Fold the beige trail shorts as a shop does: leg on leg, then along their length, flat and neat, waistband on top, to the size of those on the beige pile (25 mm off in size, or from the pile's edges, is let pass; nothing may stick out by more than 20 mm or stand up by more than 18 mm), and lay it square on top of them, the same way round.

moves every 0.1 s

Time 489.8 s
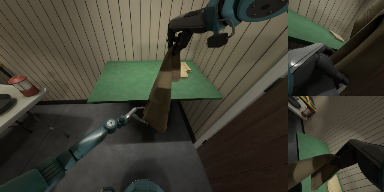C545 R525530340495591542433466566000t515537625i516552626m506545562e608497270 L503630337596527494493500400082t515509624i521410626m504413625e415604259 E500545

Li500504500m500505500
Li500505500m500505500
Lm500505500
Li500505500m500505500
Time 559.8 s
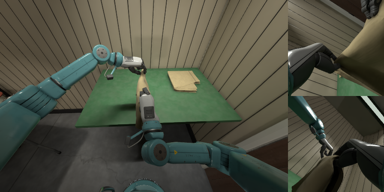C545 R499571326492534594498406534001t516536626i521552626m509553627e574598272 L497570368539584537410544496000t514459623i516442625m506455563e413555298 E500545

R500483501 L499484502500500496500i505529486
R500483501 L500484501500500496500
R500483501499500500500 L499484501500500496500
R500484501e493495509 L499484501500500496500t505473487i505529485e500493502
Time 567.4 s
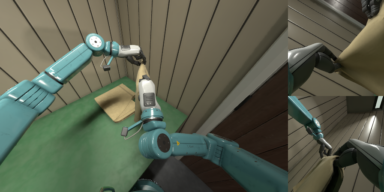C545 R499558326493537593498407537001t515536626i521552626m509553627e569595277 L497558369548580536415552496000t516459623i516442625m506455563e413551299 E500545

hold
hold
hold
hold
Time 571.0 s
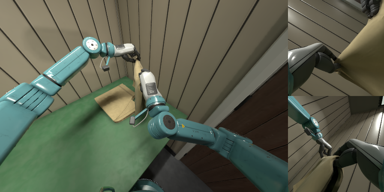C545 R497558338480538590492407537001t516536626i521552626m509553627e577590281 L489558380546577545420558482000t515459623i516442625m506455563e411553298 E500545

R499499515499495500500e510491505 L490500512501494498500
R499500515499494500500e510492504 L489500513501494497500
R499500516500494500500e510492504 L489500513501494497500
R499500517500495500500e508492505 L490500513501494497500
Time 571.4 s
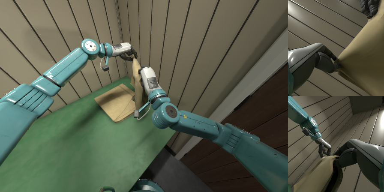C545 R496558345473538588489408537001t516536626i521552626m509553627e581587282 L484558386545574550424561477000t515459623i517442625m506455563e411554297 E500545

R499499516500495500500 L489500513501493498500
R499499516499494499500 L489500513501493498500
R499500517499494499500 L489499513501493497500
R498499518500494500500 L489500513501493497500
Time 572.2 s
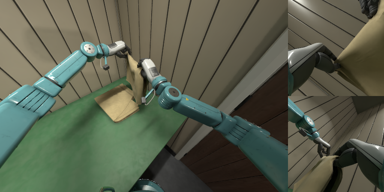C545 R495558360458540582482408535001t516536626i521552626m509553627e585580286 L475558398539570560435567464000t514459623i517442625m506455563e412555297 E500545

R498499518500494500500 L489499513501493497500
R498500518499494499500 L490500512501493497500
R498500518499494499500 L490500512501494498500
R499499518500495500500 L490500512501494498500
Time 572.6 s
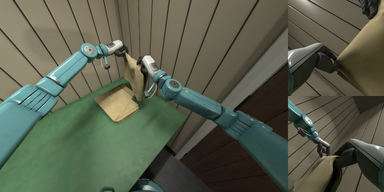C545 R494558368452541578478409534001t516536626i521552626m509553627e586576289 L470558403536568564441570459000t514459623i517442625m506455563e413555298 E500545

R498499517500495500500 L490499512501494497500
R498500517499494500500 L490500512501494497500
R498500517499494500500 L491500511501494498500
R498500516500495500500 L491500510501493498500t505473487
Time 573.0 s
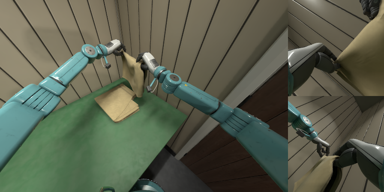C545 R492558375445541573476409533001t516536626i521552626m509553627e583574291 L466558408532566568448572455000t514459623i517442625m506455563e415555299 E500545

R498499515500495499500 L491499510501493498500
R498499515500496499500 L492500509501495498500
R499499514500496500500 L494500509501496498500
R498500513499496500500 L494501508501496498500
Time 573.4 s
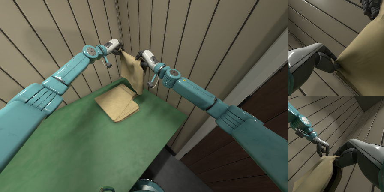C545 R492558381441542569473409532001t516536626i521552626m509553627e579573293 L463558412529564571454574452000t513459623i517442625m506455563e417555299 E500545

R498500512499497500500 L493500508501495498500
R498499511500497500500 L494500508501495498500
R499500511500496500500 L495499507501496499500
R499500511500496500500m496485492 L495499507500496499500
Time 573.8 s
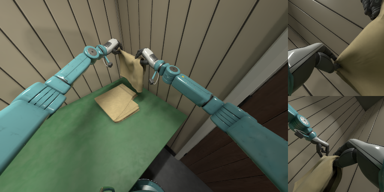C545 R491558386437542566471409531001t516536626i521552626m509553627e575572295 L460558416526563574459576450000t513459623i517442625m506455563e420554300 E500545

R499500510500497499500 L495499506500496498500
L497500503
hold
Ri498478489 L500500500
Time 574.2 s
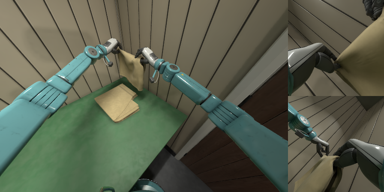C545 R490558388436542564470409530001t515536626i521552626m506553627e573571296 L459558417525562574461577449000t513459623i517442625m506455563e421554301 E500545

R500500500
hold
hold
hold
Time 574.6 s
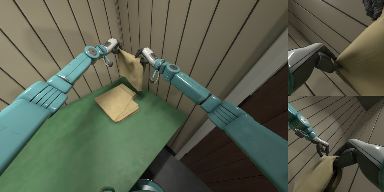C545 R490558388436542565470409530001t515536626i521552626m506553627e573571296 L459558417525562574461576449000t513459623i517442625m506455563e421554301 E500545

hold
hold
hold
hold
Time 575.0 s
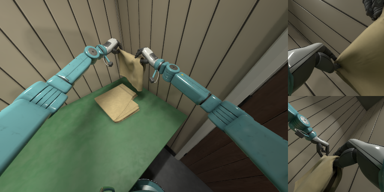C545 R490558388436542565470409530001t515536626i521552626m506553627e573571296 L459558417525562574461576449000t513459623i517442625m506455563e421554301 E500545

hold
hold
hold
hold
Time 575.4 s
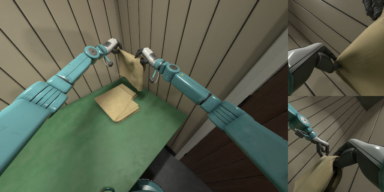C545 R490558388436542565470409530001t515536626i521552626m506553627e573571296 L459558417525562574461576449000t513459623i517442625m506455563e421554301 E500545

hold
hold
hold
hold
hold
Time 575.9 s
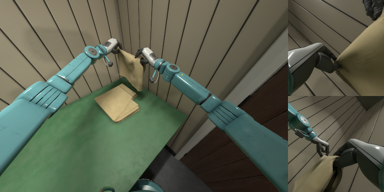C545 R490558388436542565470409530001t515536626i521552626m506553627e573571296 L459558417525562574461576449000t513459623i517442625m506455563e421554301 E500545

R500504500 L500504500
R500509500 L500509500
R500512500499500500500 L500512500
R500512499 L500511500
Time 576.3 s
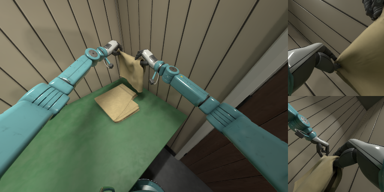C545 R490561388436543564470410530001t515536626i521552626m506553627e571573295 L459561417525562574461576448000t513459623i517442625m506455563e422556300 E500545

R500511499 L500512499
R500512499500500499500 L500512499
R500512500 L500512500
R499512500 L500512500500501500500
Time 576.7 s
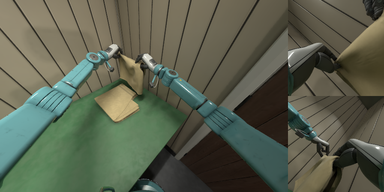C545 R490566388437543564469410531001t515536626i521552626m506553627e570576293 L459567417525562574461576449000t513459623i517442625m506455563e424559300 E500545

R499512499499500500500 L500512500500501499500
R500512499 L500512500
R499512498 L500513499
R498513498500500499500 L498513498
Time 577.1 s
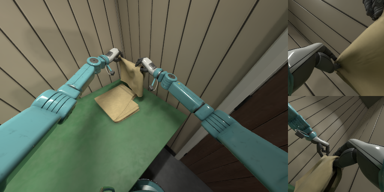C545 R490572388437544564469410531001t515536626i521552626m506553627e568580292 L459572417526562574461577449000t513459623i517442625m506455563e427562300 E500545

R497513497499500499500 L497513497
R496514496499500499500 L496514496
R495513495 L496513496
R495512495 L495513495
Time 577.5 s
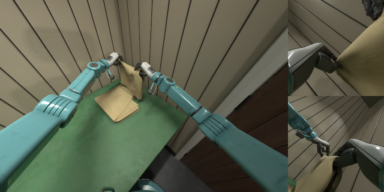C545 R488577386437545563468411532001t515536626i521552626m506553627e566583290 L457578416526562574461577449000t513459623i517442625m506455563e426565298 E500545

R494511494499500499500 L495511494499501500500
R494509493 L494510494
R493509493 L493509493499501500500e489505495
R493509492 L492509492499501500500e487506494
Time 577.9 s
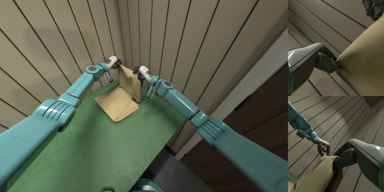C545 R485582383438546563468411533001t515536626i521552626m506553627e564585288 L455583413527563573461576448000t513459623i517442625m506455563e423569296 E500545

R492507492499500499500 L491508492499502500500e488507494
R491507491 L492508492e489507494
R491506492 L491507492e489507493
R491506491 L491506491500501500500
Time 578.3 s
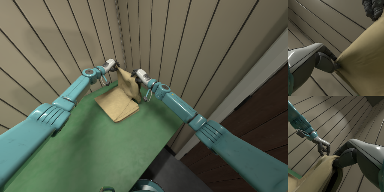C545 R482585380438547563467412534001t515536626i521552626m506553627e563588286 L451586410528564572460576448000t513459623i517442625m506455563e418572293 E500545

R491506490 L491506491499501500500
R491506491499500499500 L492506491
R491505491 L491506491
R491505490 L490505491499501500500
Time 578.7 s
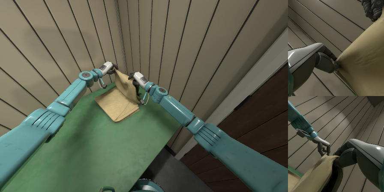C545 R478588376438548562466412534001t515536626i521552626m506553627e562590284 L448589406528565571459575448000t513459623i517442625m506455563e413575290 E500545

R490505490 L490504490
R490503491 L491504490
R493502494 L494502494
R498501497
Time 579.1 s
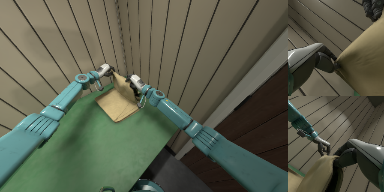C545 R474589372438548562466412534001t515536626i521552626m506553627e560592282 L444591402529565570459574448000t513459623i517442625m506455563e409577287 E500545

hold
hold
L500500500
hold
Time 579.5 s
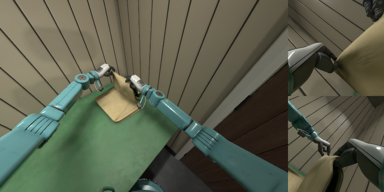C545 R474589372438548562466412534001t515536626i521552626m506553627e560592282 L444591402529565570459575448000t513459623i517442625m506455563e409576287 E500545

hold
hold
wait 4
Re499500500
Re498501499
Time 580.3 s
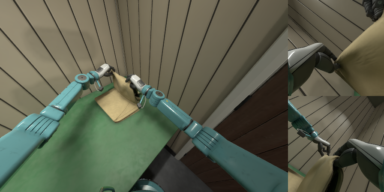C545 R474589372438548562466412534001t515536626i521552626m506553627e560592282 L444591402529565570459575448000t513459623i517442625m506455563e409577287 E500545

Re497503498
R500500500e496504497
Re494504496
R497502497499500499500e496503496 L497502497
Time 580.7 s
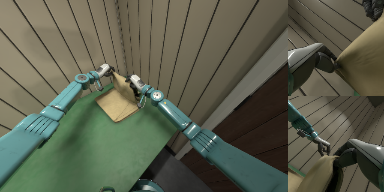C545 R474589372438548562466412534001t515536626i521552626m506553627e558594280 L444591402529565570459575448000t513459623i517442625m506455563e409577287 E500545

R494505494e499502498 L494505494499501500500
R492507492e502500500 L492507492
R492508492499500499500e504500501 L492508492499501500500
R492508492e506496504 L492509492499501500500
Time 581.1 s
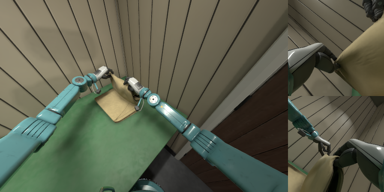C545 R471593369439550562465413535001t515536626i521552626m506553627e558594280 L441594399530566569458574447000t513459623i517442625m506455563e406578284 E500545

R491508491e507495506 L492508492499502499500
R492510492499500499500e504497504 L491509492
R492510492e500500501 L491509492
R491509491499499499500 L491510491499501500500
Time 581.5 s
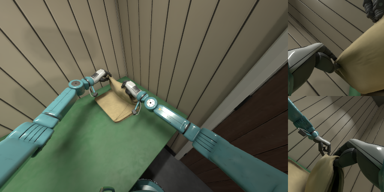C545 R467596365439551561464414536001t515536626i521552626m506553627e560593281 L437598395531567568458574447000t513459623i517442625m506455563e405581281 E500545

R490510491 L491510491
R491510491499500499500e499499501 L491511491499502500500
R491512491e500498502 L491511490
R491512491499501499500 L490512490499502500500
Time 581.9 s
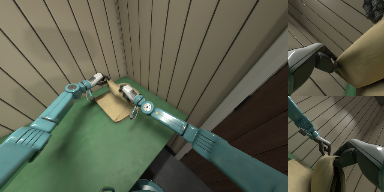C545 R463601361440552561463415537001t515536626i521552626m506553627e559593281 L433602391533568566456573447000t513459623i517442625m506455563e403583278 E500545

R489512489 L490513490
R489513489 L489513490499501499500
R489514489499500499500 L489513490499502499500
R490513490 L489514490
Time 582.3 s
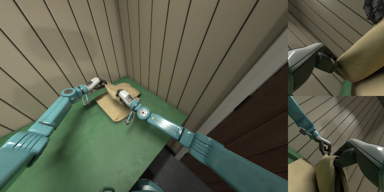C545 R459606357441553560463415538001t515536626i521551626m506553627e556595278 L429608387535568564456572447000t513459623i517442625m506455563e402585275 E500545

R490513490499501499500 L490514490500502500500
R490513490 L490513490499502500500
R490512490 L490512491
R490512490499500499500e494501498 L491511491499501500500
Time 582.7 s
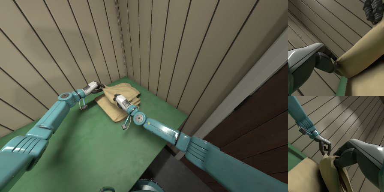C545 R454612352442554560462416539001t515536626i521551626m506553627e552597275 L424614383536569563455572448000t513459623i517442625m506455563e401587273 E500545

R491511491e495499500 L491511492499502500500i505530485
R492510492499501499500e496497502 L491510492
R491510492499501499500e496496504 L492510492499501500500
R491510492499501499500e496496505 L492510492498501500500t506472486
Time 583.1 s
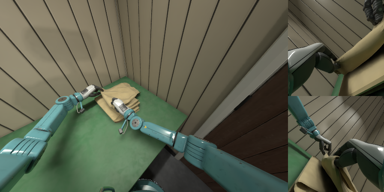C545 R451616349443556560462417541001t515536626i521551626m506553627e550596276 L421618379538570561454571448000t513459623i517442625m506455563e401588271 E500545

R492509492e495496504 L492510492499502499500
R492509492499500499500e495497502 L492509493499502499500
R493508492499500499500e494498501 L493508493
R495506495e496499500 L496505495499501500500
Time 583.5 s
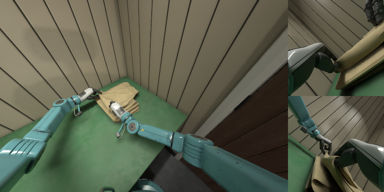C545 R448620346444557560461418542001t515536626i521551626m506553627e548595277 L418622376540570559453571448000t513459623i516442625m506455563e400588271 E500545

hold
hold
L500500500
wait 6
R498501498 L498502498
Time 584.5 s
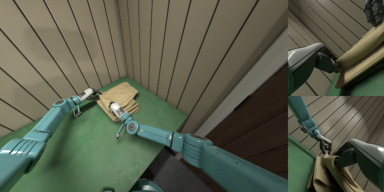C545 R447620346444557560461418542001t515536626i521551626m506553627e547595277 L418622376540570559453571448000t513459623i516442625m506455563e400588271 E500545

R497503496e498498502 L495503496
R496503496e498496504 L494503496
R496503497500499500500e498496504 L495503497500501500500
R496503496e498497503 L496503497
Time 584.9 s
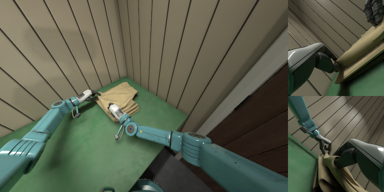C545 R446622344443557560461418541001t515536626i521551626m506553627e547594278 L416624375540570559453571448000t513459623i516442625m506455563e400588270 E500545

R497502497e499497503 L497502497499501499500
R497502497499499500500e499497504 L496503497
R498502497e499496503 L497503497
R498502498e498498502 L498502497
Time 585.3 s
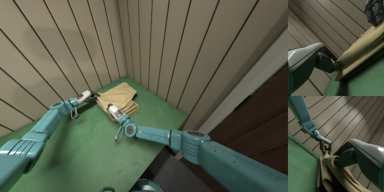C545 R445623343443557559460418542001t515536626i521551626m506553627e546593280 L415625373541570558453571447000t513459623i516442625m506455563e400588271 E500545

R498502498 L498502497
R498503498500499500500 L497502498
R498502498 L498502498
R499502499 L498502498
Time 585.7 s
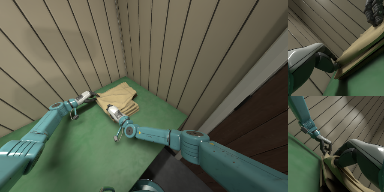C545 R444623342442557558460418541001t515536626i521551626m506553627e545592280 L414626373541570558453571448000t513459623i516442625m506455563e399588270 E500545

R499502499
R499501499 L499501499
hold
R499500499500499500500
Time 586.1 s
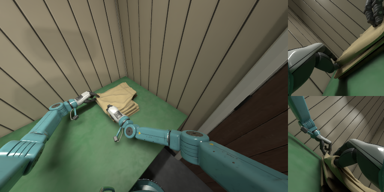C545 R444624342442557558460418541001t515536626i521551626m506553627e545592280 L414626372541570558453571448000t513459623i516442625m506455563e399588270 E500545

hold
R500500500
hold
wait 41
L498501499
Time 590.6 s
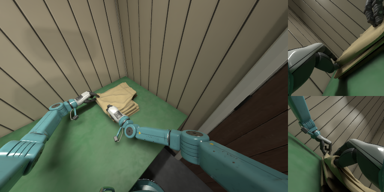C545 R444624342442557558460418541001t515536626i521551626m506553627e545592280 L413626372541570558453571448000t513459623i516442625m506455563e399588270 E500545

L498501498
L498500498
L498501498
R499500499 L498501498
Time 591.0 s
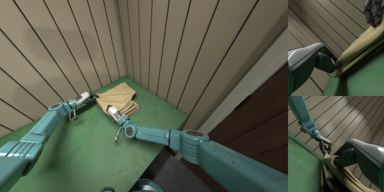C545 R444624342442557558460418541001t515536626i521551626m506553627e545592280 L413626372541570558453571448000t513459623i516442625m506455563e399588269 E500545

hold
hold
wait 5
R499499500t504535484i498481491m499487493
R498498501t502519492i499494496m498496496
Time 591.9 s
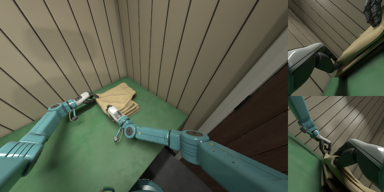C545 R443623342442557558460418541001t515536626i521552626m507553627e545592280 L413626371541570558453571448000t513459623i516442625m506455563e399588269 E500545

R498497501t500501497i500508499m498508498
R499498501t500494498i500513500m497512499
R499498501t501492499i500513500m498511499
R499498501t501491500
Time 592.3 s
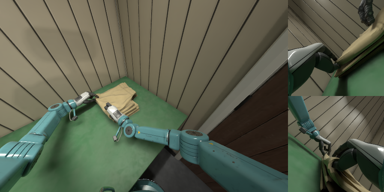C545 R443622342442557558460418541018t515531624i521564625m504564625e544592280 L413626371541570558453571448000t513459623i516442625m506455563e399588269 E500545

Rt500496500i500503500m500502500
R500499501t500499500i500499500
Rt500501500m501499500
Rm500499500
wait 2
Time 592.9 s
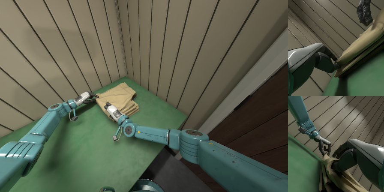C545 R443622343442557558460418541021t515529624i521564625m504565625e544592280 L413626371541570558453571448000t513459623i516442625m506455563e399588269 E500545

R501500499
R502500498
R504500496
R505500494
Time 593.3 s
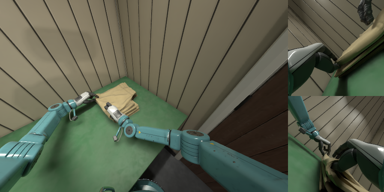C545 R444622342442557558460418541020t515529624i521564625m504564625e546592280 L413626371541570558453571448000t513459623i516442625m506455563e399588269 E500545

R507499493
R508499492
R508499492
R509499491
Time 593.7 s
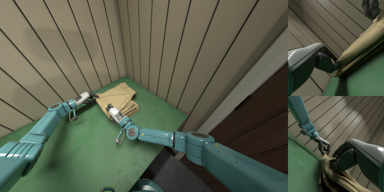C545 R447622338442557558460418541020t515529624i521564625m504564625e551594279 L413626371541570558453571448000t513459623i516442625m506455563e399588269 E500545

R509499491
R508499491
R508499492
R507499492
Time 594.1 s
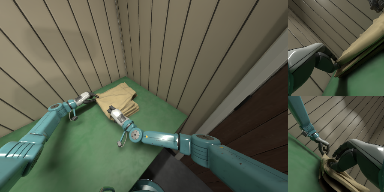C545 R450621335442557558460418541020t515529624i521564625m504564625e556596278 L413626371541570558453571448000t513459623i516442625m506455563e399588269 E500545

R508500492
R508499492
R508499492
R508498491
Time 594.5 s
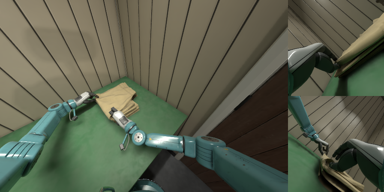C545 R454621331442557558460418541020t515529624i521564625m504564625e561597276 L413626371541570558453571448000t513459623i516442625m506455563e399588269 E500545

R508499491
R508498492
R508498493
R508498492
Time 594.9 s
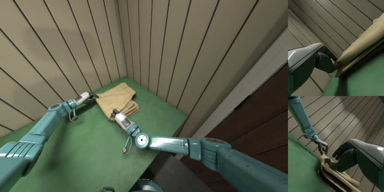C545 R458620328442557558460418541020t515529624i521564625m504564625e565598275 L413626371541570558453571448000t513459623i516442625m506455563e399588269 E500545

R508497493500501499500e510498500
R509496493
R509494495499501499500 L499500500
R509493495
